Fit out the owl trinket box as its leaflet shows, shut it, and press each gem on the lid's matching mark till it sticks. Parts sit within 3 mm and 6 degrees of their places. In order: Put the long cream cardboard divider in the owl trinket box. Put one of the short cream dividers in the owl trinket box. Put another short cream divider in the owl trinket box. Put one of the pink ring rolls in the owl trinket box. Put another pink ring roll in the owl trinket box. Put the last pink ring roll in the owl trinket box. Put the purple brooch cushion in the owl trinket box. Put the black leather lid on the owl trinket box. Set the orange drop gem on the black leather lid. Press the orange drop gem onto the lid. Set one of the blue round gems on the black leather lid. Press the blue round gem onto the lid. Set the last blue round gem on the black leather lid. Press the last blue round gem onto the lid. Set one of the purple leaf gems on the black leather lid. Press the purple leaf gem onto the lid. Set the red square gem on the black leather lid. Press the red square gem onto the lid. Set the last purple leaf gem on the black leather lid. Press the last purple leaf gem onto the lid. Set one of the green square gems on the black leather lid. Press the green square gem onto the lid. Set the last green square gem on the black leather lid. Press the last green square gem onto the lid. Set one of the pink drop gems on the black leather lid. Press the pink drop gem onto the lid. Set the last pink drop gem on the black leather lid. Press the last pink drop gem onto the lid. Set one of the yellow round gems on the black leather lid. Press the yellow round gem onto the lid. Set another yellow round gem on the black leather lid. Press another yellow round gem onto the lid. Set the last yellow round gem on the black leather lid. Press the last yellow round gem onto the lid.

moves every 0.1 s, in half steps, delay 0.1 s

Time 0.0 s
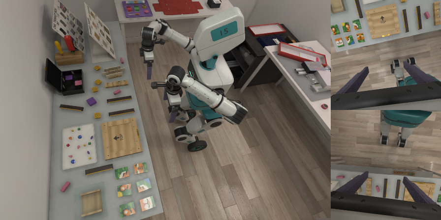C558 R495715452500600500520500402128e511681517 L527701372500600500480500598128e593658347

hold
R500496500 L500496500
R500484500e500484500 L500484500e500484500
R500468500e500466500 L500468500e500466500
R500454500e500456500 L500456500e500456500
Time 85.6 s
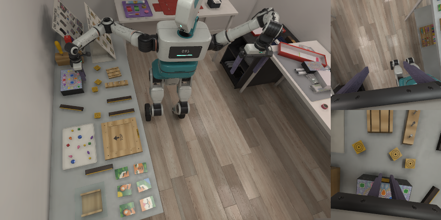C558 R380768472501600500527500404028e425697531 L630676426500600500401500486128e658634491

hold
R495500498501500502514
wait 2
R497500499
hold
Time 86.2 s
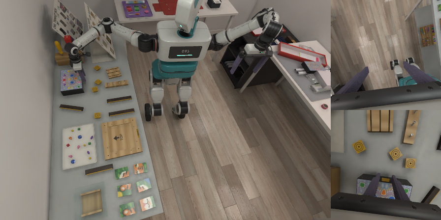C558 R379768472500600500527500404042e425696531 L629676426500600500401500486128e658634491

hold
R500488500
R500466500
R499458476
R498468432499500498500e472496451
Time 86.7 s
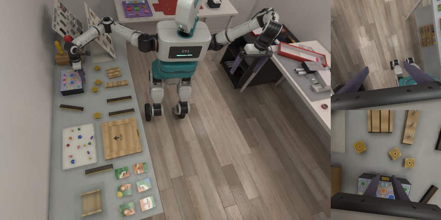C558 R379765472500600500527500404042e425695531 L629676426500600500401500486128e658634491

R497482403e459500426 Le500500500
R495490398e460494419
R494492416e471498427 Le497504499
R494492438
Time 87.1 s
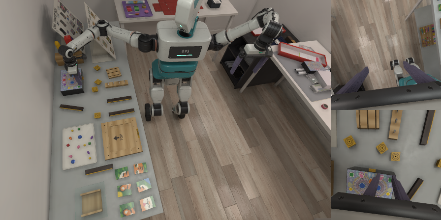C558 R379760454501600500527500404042e418694517 L629677426500600500401500486128e658634490

R496498464
R499500485
hold
hold
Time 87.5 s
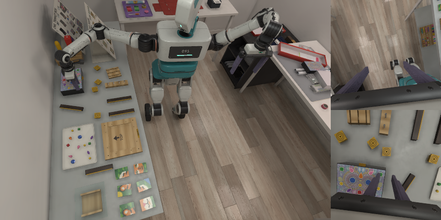C558 R378759444501600500527500404042e415693509 L629676426500600500401500486128e658634491

hold
B503500500
B512500499
B524500498
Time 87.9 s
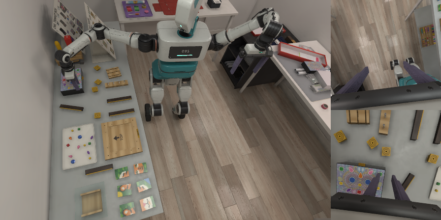C558 R378758444501600500527500404042e415693509 L630676425500600500401500486128e658634490

R501502497 B537500498
B547500497
B555500496
B560500496
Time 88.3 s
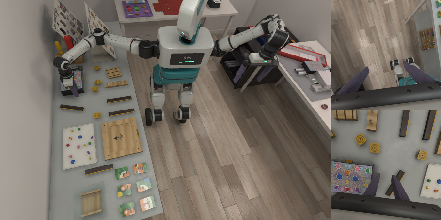C558 R380759428501600500526499403042e417693495 L631676407500600500401500487128e660634475

B562500496
B562499496
B559499496
B553500497
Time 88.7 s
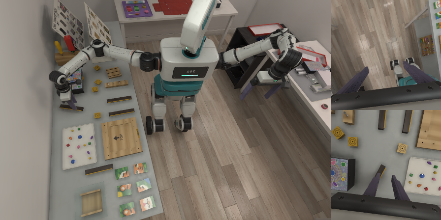C558 R383759403501600500525500403042e421693470 L634676379500600500401500488128e664634447

B545500497
B535500498
B524500498
R499500503500500500500 B511500499
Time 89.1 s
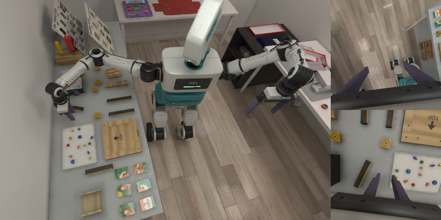C558 R384759386501600500524500403042e423693451 L635676359500600500401500489128e666634425

hold
hold
hold
hold
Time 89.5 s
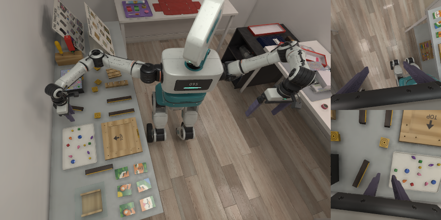C558 R384759385501600500524500403042e424693448 L635676359500600500401500489128e666634422

hold
hold
R497502490500512500490
R495502478500528500500
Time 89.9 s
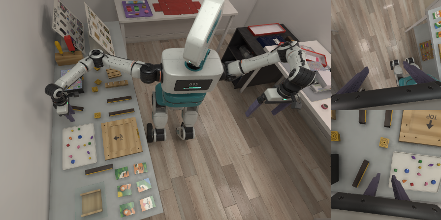C558 R384759385501600500523500403042e424693448 L635676358500600500401500489128e666634422

R492504463500542500500
R487504455500554500500
R486506448501562502500
R485506442501568502500e492502443
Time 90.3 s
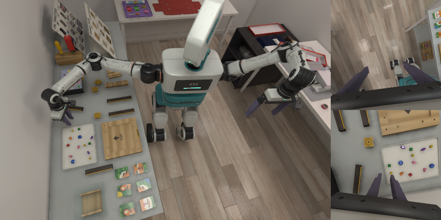C558 R382759376501600500488500401032e422693441 L635676358500600500401500489128e666634422

R486506439498570501500e493504440
R485508442498570501500e496500441
R488522452499560503500e498498449
R492538463499544503500
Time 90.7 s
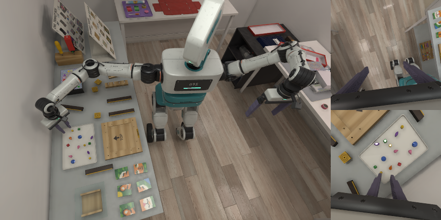C558 R379762363501600500440500420032e420693428 L635676358500600500401500489128e666634422

R494542480498524501500
R497534495
R498518501
R500506500
